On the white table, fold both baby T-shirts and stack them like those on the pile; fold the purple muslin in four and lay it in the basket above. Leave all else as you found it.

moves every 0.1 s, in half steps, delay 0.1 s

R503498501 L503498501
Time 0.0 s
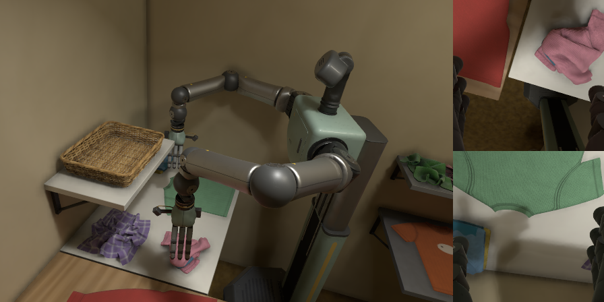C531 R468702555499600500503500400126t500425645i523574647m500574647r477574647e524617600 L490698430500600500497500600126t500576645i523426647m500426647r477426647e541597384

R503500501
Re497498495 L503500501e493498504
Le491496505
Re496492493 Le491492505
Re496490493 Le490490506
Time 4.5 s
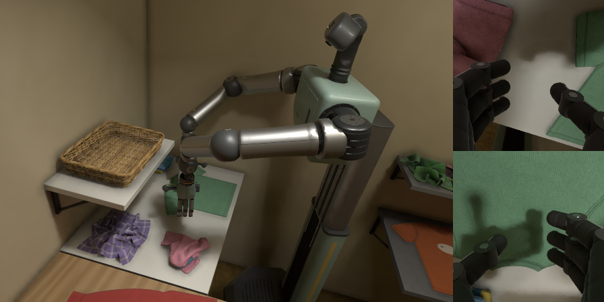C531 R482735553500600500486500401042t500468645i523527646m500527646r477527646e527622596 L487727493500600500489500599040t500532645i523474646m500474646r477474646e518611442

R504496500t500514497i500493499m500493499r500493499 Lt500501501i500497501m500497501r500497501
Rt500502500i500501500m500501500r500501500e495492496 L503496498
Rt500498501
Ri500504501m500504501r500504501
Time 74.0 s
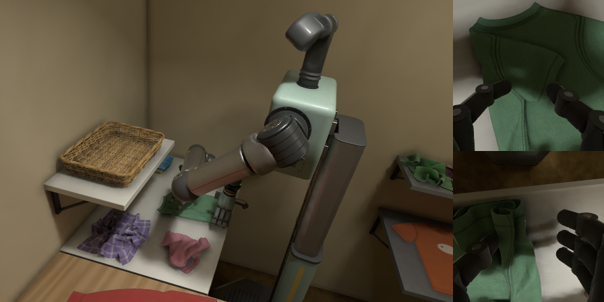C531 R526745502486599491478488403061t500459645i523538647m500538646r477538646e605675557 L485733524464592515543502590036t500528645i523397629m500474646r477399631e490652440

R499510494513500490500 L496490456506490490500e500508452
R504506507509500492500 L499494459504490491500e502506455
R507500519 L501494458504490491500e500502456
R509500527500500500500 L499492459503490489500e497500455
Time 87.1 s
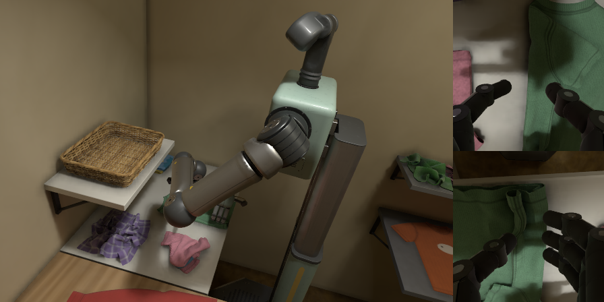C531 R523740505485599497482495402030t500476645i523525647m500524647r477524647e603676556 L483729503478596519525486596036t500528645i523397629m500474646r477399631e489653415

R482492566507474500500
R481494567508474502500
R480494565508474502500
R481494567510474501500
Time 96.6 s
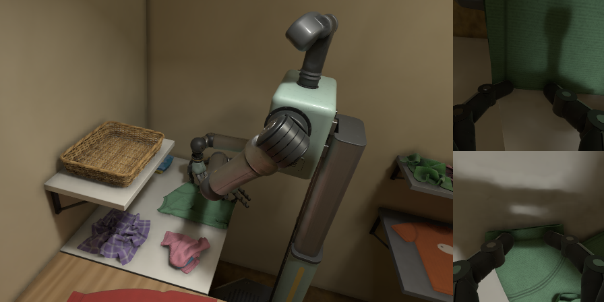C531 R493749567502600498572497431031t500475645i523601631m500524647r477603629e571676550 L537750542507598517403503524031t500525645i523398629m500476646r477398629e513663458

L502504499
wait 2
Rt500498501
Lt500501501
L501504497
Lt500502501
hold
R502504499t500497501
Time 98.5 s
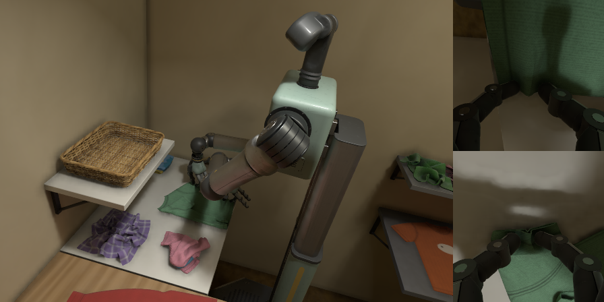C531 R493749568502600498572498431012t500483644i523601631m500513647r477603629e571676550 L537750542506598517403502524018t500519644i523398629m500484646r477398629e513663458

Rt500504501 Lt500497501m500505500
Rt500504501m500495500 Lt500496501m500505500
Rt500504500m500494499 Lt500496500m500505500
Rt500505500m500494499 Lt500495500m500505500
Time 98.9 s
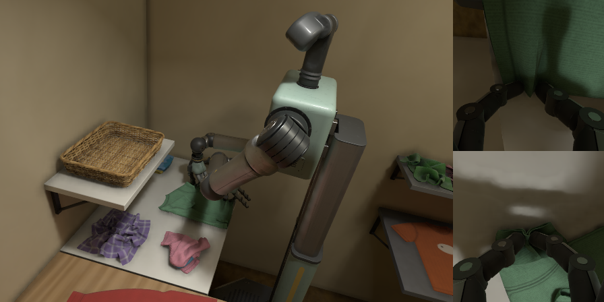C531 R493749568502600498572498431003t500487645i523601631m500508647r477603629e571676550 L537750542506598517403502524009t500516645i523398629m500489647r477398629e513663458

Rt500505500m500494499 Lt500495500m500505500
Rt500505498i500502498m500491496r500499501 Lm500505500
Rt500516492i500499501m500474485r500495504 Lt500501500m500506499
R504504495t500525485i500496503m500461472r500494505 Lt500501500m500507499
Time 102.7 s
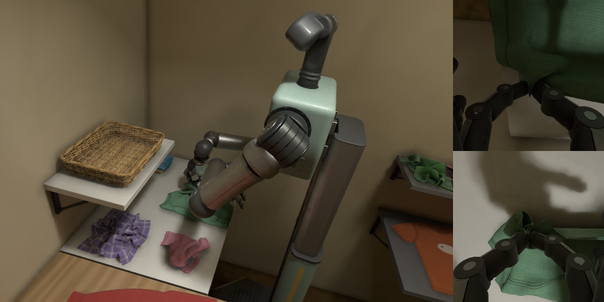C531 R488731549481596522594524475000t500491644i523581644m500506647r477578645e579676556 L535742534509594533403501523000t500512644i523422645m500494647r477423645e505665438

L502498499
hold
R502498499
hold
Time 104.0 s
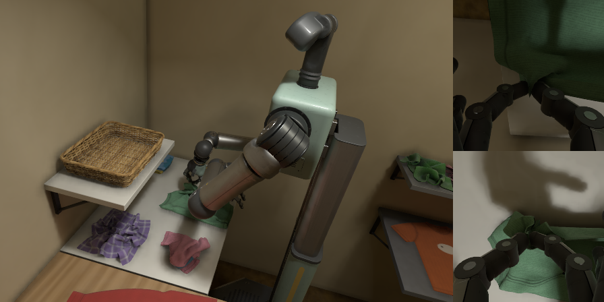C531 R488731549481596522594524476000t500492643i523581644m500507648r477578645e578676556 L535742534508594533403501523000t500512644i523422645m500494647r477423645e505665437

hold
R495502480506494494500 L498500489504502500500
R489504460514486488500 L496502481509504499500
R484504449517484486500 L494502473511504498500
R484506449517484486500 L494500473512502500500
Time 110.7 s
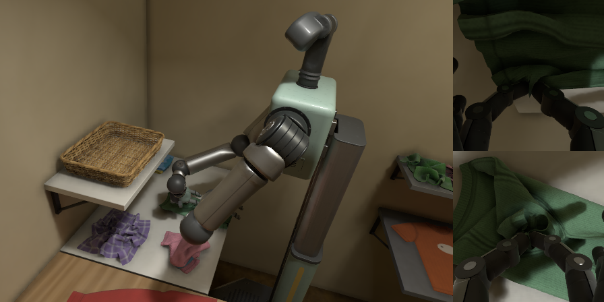C531 R481744523508585552598485511000t500492643i523581644m500507648r477578645e542666536 L533746522515578560404496529000t500512644i523422645m500494647r477423645e502663409

R497498483506498506500 L500496493520500495500
R498498485507498508500 L500498493519500496500
R499498487507498508500 L500498493519500496500
R501498490503498505500 L502498496512500497500
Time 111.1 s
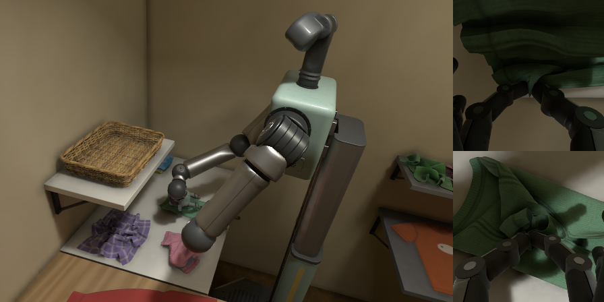C531 R479743520503583556599489511000t500492643i523581644m500507648r477578645e540665534 L532745520517568571404495528000t500512644i523422645m500494647r477423645e504663402

hold
L503498501
R502500503
hold
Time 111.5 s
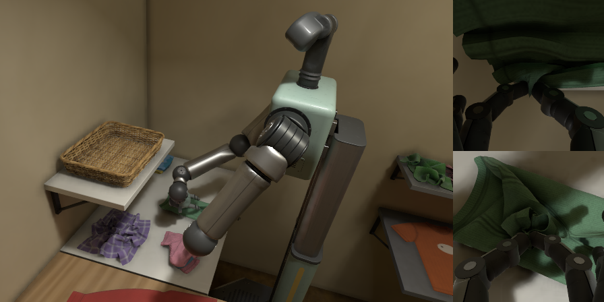C531 R479743518501582557599491512000t500492643i523581644m500507648r477578645e540665534 L532745520518564575404494528000t500512644i523422645m500494647r477423645e505663400

Rt500525485
Rt500518489i500503498m500466476r500504498 Lt500478488i500496498m500532477r500495498
Rt500501497i500511493m500489491r500512493 Lt500495496i500485492m500509492r500486492
Rt500486501i500517489m500511498r500521487 Lt500509500i500478486m500487499r500480488
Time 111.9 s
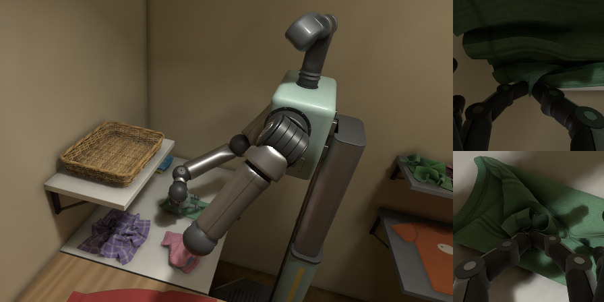C531 R479743518501582557599491512000t500492643i523582643m500507648r477580644e540665534 L532745520518564575404494528000t500512644i523420644m500494647r477420644e505663400

Rt500483502i500515490m500516499r500516490 Lt500513501i500483489m500483500r500486491
Rt500482503i500512491m500519501r500511493 Lt500514501i500488491m500481501r500487490
Rt500490501i500507494m500511501r500507495 Lt500509501m500490501
Rt500496500m500503500 Lt500503500
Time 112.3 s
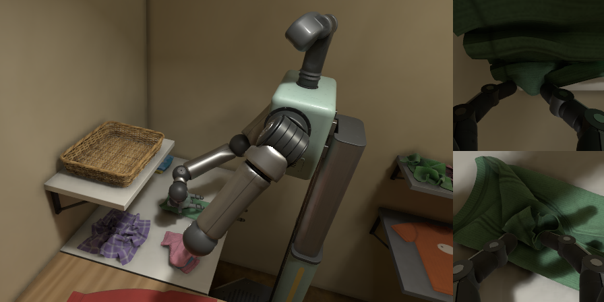C531 R479743518501582557599491512028t500477645i523600632m500522646r477599632e540665534 L532745520518564575404494528028t500523645i523399631m500478646r477401632e505663400

Rm500499500 Lm500501500
Rt500501500r500501499 Lt500498500m500502500
Lt500494499i500503502m500508498r500503502
Lt500491497i500506505m500513496r500506505
Rr500502498 Lt500501500i500499499m500498501r500499499
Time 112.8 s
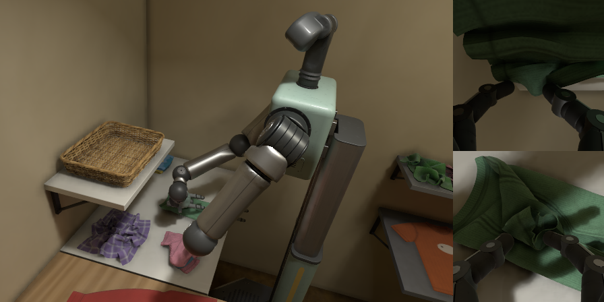C531 R479743518501582557599491512030t500475645i523602629m500523646r477601631e540665534 L532745520518564575404494528027t500523645i523398630m500479646r477399630e505663400

Lm500494502
hold
hold
hold
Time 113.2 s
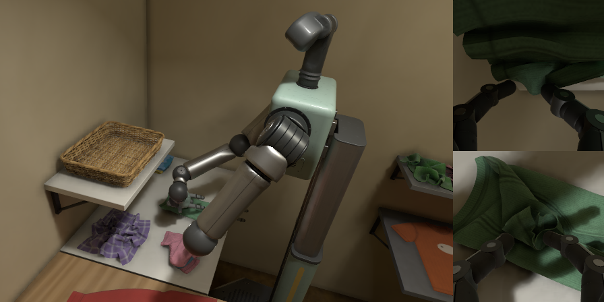C531 R479743518501582557599491512030t500475645i523602629m500523646r477601631e540665534 L532745520518564575404494528027t500523644i523398630m500478646r477398630e505663400

hold
hold
R504480491498498504500 L502484487496498500500
R505462481496496509500 L501470474492500502500
R507454475494496513500 L500462468490500503500
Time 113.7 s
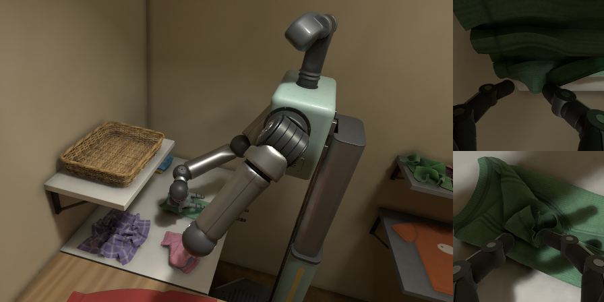C531 R479741517499583556599493513030t500475645i523602629m500523646r477601631e541665534 L532743518517566573404495527029t500524645i523398629m500477646r477398629e505662399

R510456481493498511500 L502464467490500503500e481476474
R521468497487502510500 L503472466488498507500e486478476
R533482513481506511500 L504480463485496511500e494484478
R539488524477508513500 L507484464485494513500
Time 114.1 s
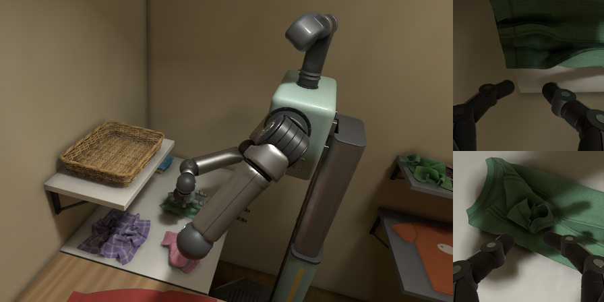C531 R482733514491587549599502513030t500475645i523602629m500523646r477601631e550671535 L532736510514572568404493527029t500524645i523398629m500477646r477398629e502657393

R542486524476508511500 L507484464485494513500
R542486524476508511500 L506484462483494514500
R540488521476506511500 L506484462483494514500
R540488521477508513500 L506484462483494514500
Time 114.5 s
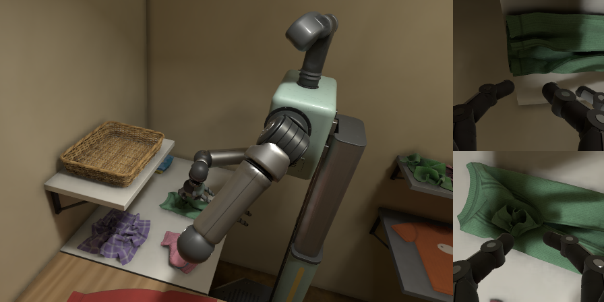C531 R490731519486593534599513506030t500475645i523602629m500523646r477601631e567677540 L533733501503581559404487524029t500524645i523398629m500477646r477398629e502655388

R541486523476508511500 L506484462483494514500
R541486523478508510500 L506484462485494513500
R544488523478508510500 L505486465485494513500
R548494523480506509500 L505492476
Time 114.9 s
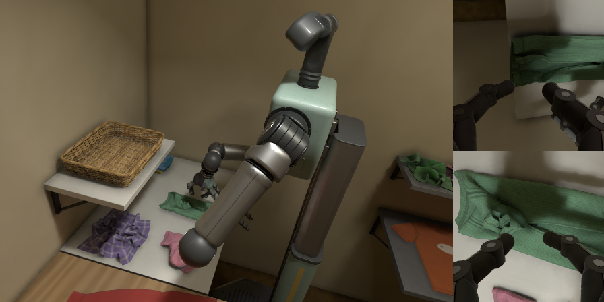C531 R499728524479596518598522497030t500475645i523602629m500523646r477601631e583679544 L533730492493587548405480522029t500524645i523398629m500477646r477398629e504655385

R552498526482506506500 L503496494497498502500
R554502529481508504500
R554502526481508504500
R554502526483506503500
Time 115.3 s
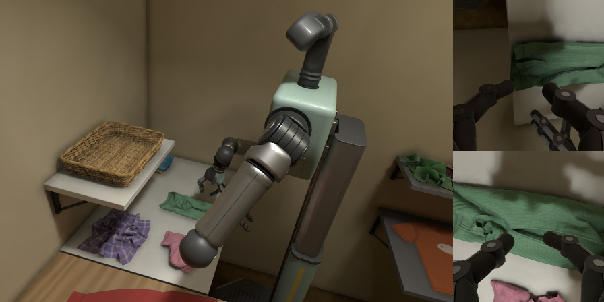C531 R510728529475597506596525489030t500475645i523602629m500523646r477601631e599678548 L533729491490589545405479521029t500524645i523398629m500477646r477398629e504655385

R556502525483506503500e572482509
R556502525481508504500e572476521
R554500526482508506500e569472527
R555502528484508505500
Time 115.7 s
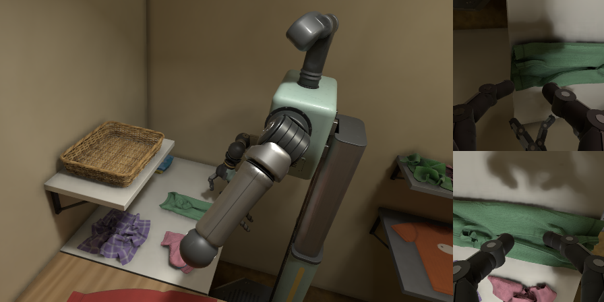C531 R521728534473596494595526480030t500475645i523602629m500523646r477601631e615674551 L533729491490589545405479521029t500524645i523398629m500477646r477398629e504655385

R551502524484506505500
R532500516489504502500
R512498505
hold
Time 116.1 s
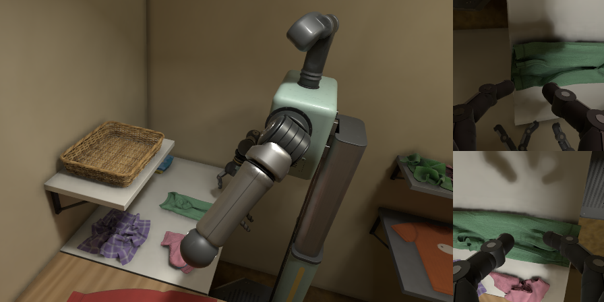C531 R530729539470594486593526475030t500475645i523602629m500523646r477601631e627668556 L534729491490589545405479521029t500524645i523398629m500477646r477398629e504655385

hold
hold
hold
R511510487498498508500t500496500m500504500e542482480 L508508507502500508500t500504500m500496500
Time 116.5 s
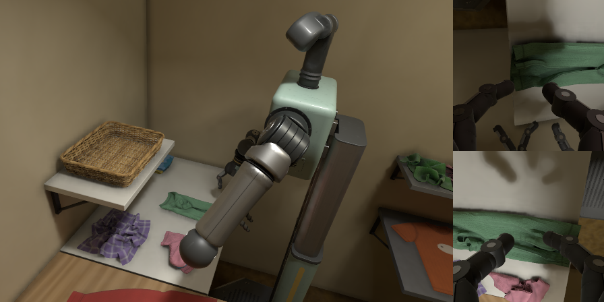C531 R529729538471595487593525475030t500475645i523602629m500523646r477601631e627668556 L533729491490589545405479521029t500524645i523398629m500477646r477398629e504655385

R520520475497496515500t500493500m500507500e575462470 L512516509503500517500t500508500m500493500
R527522471499496519500 L513520506502500520500
R526520473499496519500 L512520505502500520500
R524522474499496519500 L508522507504500519500
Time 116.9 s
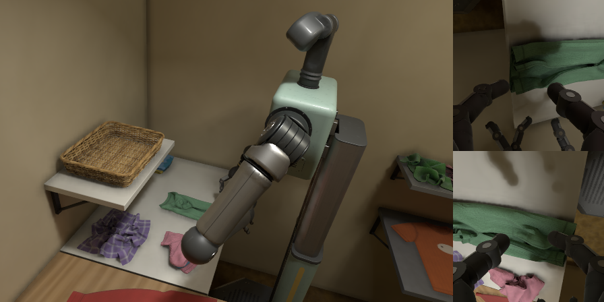C531 R533733533462591484591534477041t500470645i523602629m500529646r477601631e638662552 L535733492481587547407469521041t500530645i523398629m500471647r477398629e505658390

R523522475499496519500 L506522506504500519500e523532544
R523522473499496519500 L507520505502498520500e536536539
R523520473499496519500 L510520506502498520500e543536535
R525522472499496519500 L510520506505498520500e546534531
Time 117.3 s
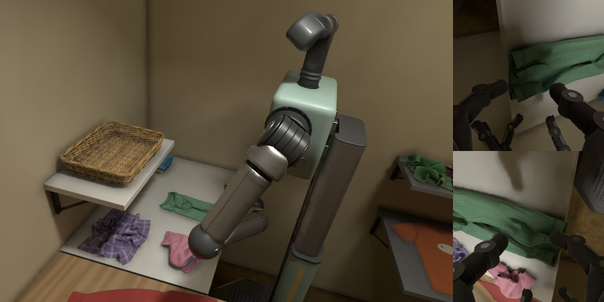C531 R537737528451585482586546479043t500469645i523602629m500530646r477601631e648655548 L537737493470582548413456521043t500532645i523398629m500470647r477398629e509664399

R523522473499496519500 L510522506502498520500e549532525
R523520473499496519500e518482494 L510522506502500520500e551530521
R522520474498496517500e511486515 L508520507502500520500e551526517
R523524473498496517500e503490526 L508522507504498519500e553522516
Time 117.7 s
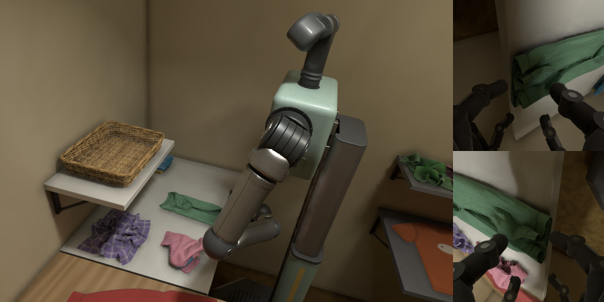C531 R542742522440577480580557481043t500469645i523602629m500530646r477601631e653650545 L539742495458576550420443520044t500532645i523398629m500470647r477398629e519671404

R520520475498498517500e499494526 L508520507503498517500e549518513
R513512483499498510500 L505512501502500511500
hold
hold
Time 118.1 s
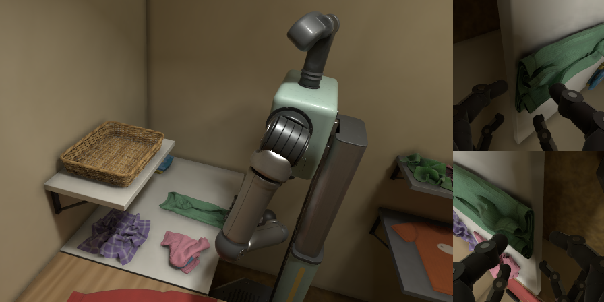C531 R545745518433571478575564482043t500469645i523602629m500530646r477601631e653649549 L540745496451571551426435518044t500532645i523398629m500470647r477398629e528675407

hold
hold
hold
R499500498
R497500499
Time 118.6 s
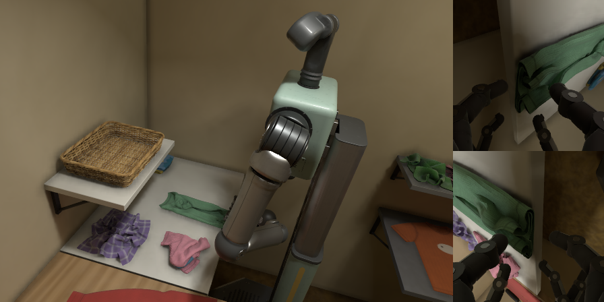C531 R545745518434571477575564482043t500469645i523602629m500530646r477601631e653649550 L540745496451571551426436518044t500532645i523398629m500470647r477398629e528675407

hold
hold
hold
R496508500499500503500e494506506 L498506501499500503500
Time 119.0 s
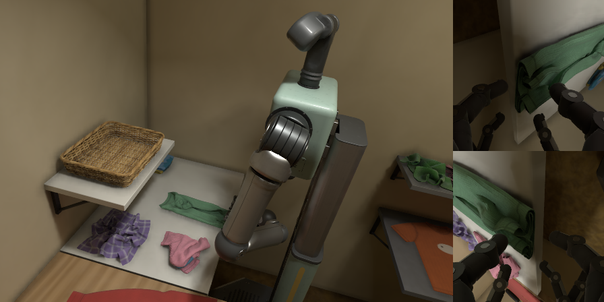C531 R545746518434571477575564482043t500469645i523602629m500530646r477601631e653649549 L540745496451571551426436518044t500532645i523398629m500470647r477398629e528675407

R491514501501500506500e487512510 L495514503500500504500e517504497
R488518500501500506500e484514512 L493518504501500506500e524504493
R490516499501500506500e485514511 L493520500501500506500e522504494
R491516501501500506500e487512505 L494518501503500505500e517504497
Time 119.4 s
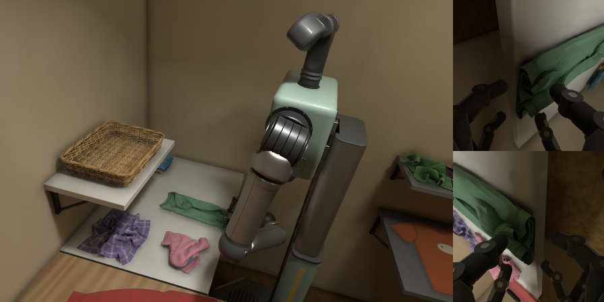C531 R543749518431569478572567483043t500469645i523602629m500530646r477601631e651651551 L539748496448569551428433518044t500532645i523398629m500470647r477398629e531675407

R491516501501500506500 L492518502502500503500e517504497
R489516502503500505500 L492518502500500504500e520504498
R491516501502500503500 L494518501500500504500e519504501
R493510500 L497510499
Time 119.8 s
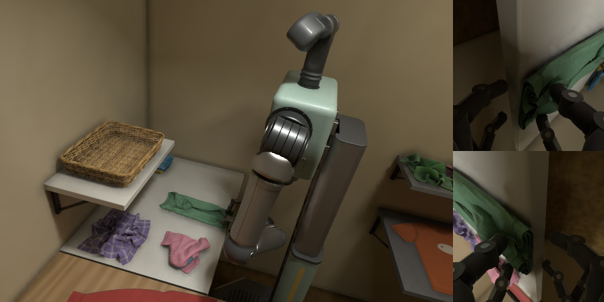C531 R541752518428566479569570484043t500469645i523602629m500530646r477601631e648654551 L537752497446566551431430517044t500532645i523398629m500470647r477398629e535676406

L497502499501500502500
hold
hold
R501498497501500502500
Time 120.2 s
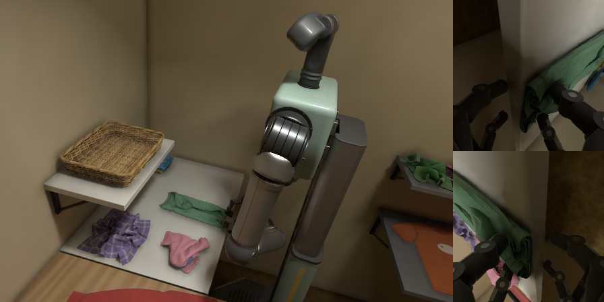C531 R540753518428566479569571483043t500469645i523602629m500530646r477601631e647655551 L536753497445565552431429517044t500532645i523398629m500470647r477398629e536677406

R501500497 L500500500
L500502500
R500502500
hold
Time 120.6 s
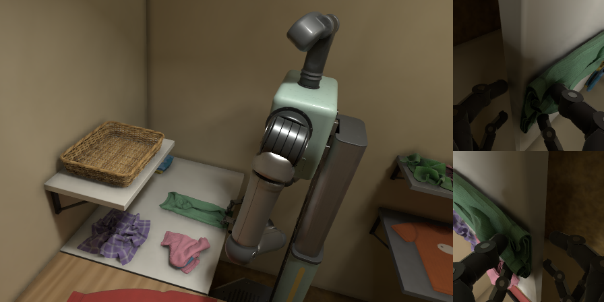C531 R540753518427565479568571484043t500469645i523602629m500530646r477601631e647655550 L536754497445565552431429517044t500532645i523398629m500470647r477398629e536677406

L502502499
R500502500
hold
L499500498
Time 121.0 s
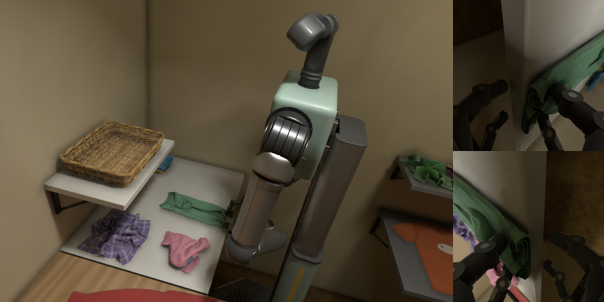C531 R540754518427565479568571484044t500469645i523602629m500530646r477601631e647655550 L537754497445565552431429517044t500532645i523398629m500470647r477398629e537677406

R499500498 L499502498
R499502498
L500500500
hold
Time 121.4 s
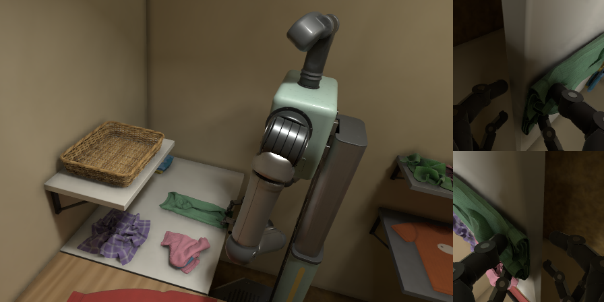C531 R540754518427565479568571484044t500468645i523602629m500530646r477601631e647655550 L537754497445565552431429517044t500532645i523398629m500470647r477398629e537677406

hold
R506498499 L506500499
R510498497e501496513 L510500497
R511500496e499496519 L513500495
R512500497499502498500e500496516 L514500496
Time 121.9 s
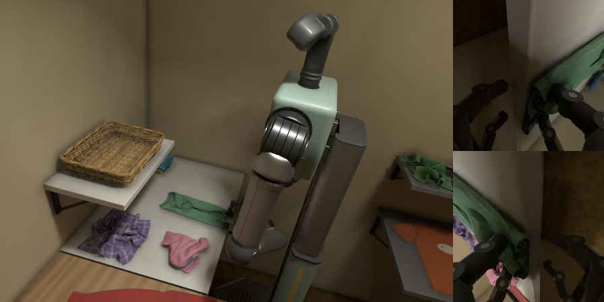C531 R541754518427565479568571484044t500468645i523602629m500530646r477601631e647655551 L538754497445566552431429517044t500532645i523398629m500470647r477398629e537677406

R512500497 L512498497
R512500497 L511498496
R513500495 L511500496
R513500495 L510500497e515500494
